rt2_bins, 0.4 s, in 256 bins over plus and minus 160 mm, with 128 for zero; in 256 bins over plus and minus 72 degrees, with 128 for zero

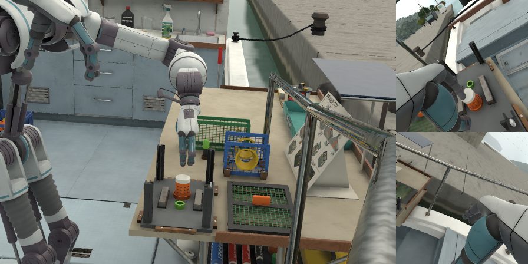R 502 -691 1416, 0 0 -100, 100 0 0, 119, tips 21 -14 152, 30 130 154, 6 130 155. L 614 -93 1006, 3 -2 -100, -38 93 -3, 39, tips 21 -28 153, 30 -87 155, 5 -87 154. Base. Camera 1020 -1632 1659, -22 92 -33, 97 25 6

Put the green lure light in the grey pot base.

0 128 128 128 128 128 128 0 128 128 128 128 128 128 128 128 128 114 209 141 128 129 175 175 128 129 128 128 129 128 128 128 128 128 128 128
